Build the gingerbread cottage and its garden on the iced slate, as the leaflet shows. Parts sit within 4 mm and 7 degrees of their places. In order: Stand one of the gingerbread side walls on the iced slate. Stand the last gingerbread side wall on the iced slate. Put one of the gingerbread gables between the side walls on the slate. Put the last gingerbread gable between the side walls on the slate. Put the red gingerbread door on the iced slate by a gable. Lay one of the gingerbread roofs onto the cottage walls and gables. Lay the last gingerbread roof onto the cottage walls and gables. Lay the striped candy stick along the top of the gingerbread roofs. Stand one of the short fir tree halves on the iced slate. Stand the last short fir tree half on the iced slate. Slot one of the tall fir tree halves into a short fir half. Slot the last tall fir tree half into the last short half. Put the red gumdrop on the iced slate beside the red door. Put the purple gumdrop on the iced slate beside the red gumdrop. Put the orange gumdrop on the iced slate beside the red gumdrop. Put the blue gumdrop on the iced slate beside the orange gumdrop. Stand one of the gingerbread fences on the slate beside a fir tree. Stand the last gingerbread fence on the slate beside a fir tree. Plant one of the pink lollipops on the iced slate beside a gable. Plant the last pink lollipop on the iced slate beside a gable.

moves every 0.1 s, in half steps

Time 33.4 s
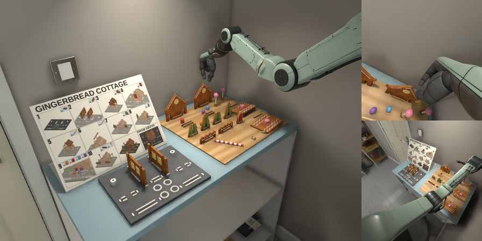C530 R527621560496600505447494584006t519538649i521574650m508552590r486548580e589583461

hold
hold
R494514497
R487526493
R485532490499498499500
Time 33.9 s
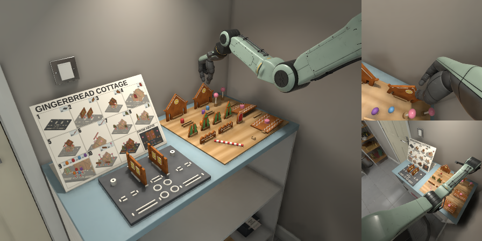C530 R526625559496600505446494584006t519538649i521574650m508552590r486548580e589584460

R486532491
R489532491500500500500
R490528493
R494514494
hold
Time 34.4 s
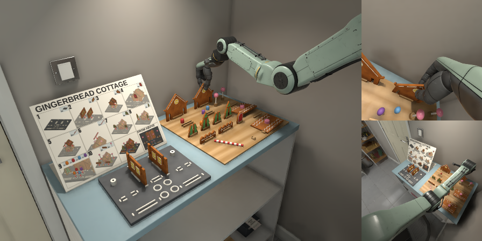C530 R523631558497600504446495584006t519538649i521574650m508552590r486548580e588585458

R500500500
hold
Rt500501500i500499500
Rt500505500i500495500
hold
Rt500504500i500495500
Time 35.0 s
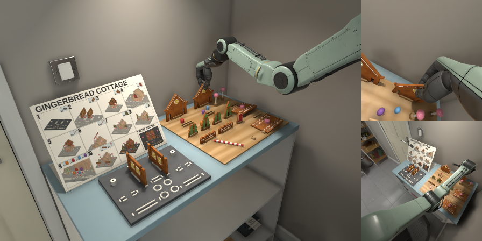C530 R523631558497600504446495584000t520542649i521570650m507553590r486548580e588585458

Rt500504500i501495500
Rt500504500i501495500
Rt500502500
Rt500504498i500495498m500500499r500500499
Rt501509497i501491497m501500496r500500497
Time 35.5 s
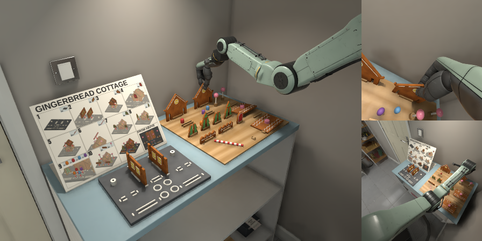C530 R523631558497600504446495584000t519544649i522566650m507553589r486548579e588585458

Rt501513495i502488495r500500496
Rm500500496
Rt501513496i502488496m500500496r500500497
Ri502488496m500500496r500500497
Rm500500496r500500497
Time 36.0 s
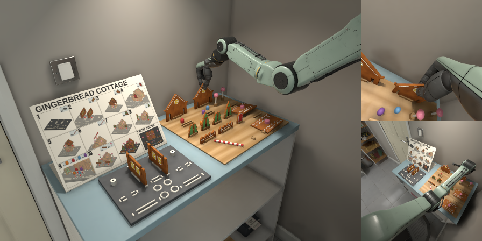C530 R523631558497600504446495584000t519545648i522566650m508553582r487549574e588585458

Rm500500496r500501497
R500496500m500500496r500501497
R500480500
R499460499t502512496m500501497r500501497
R499442496
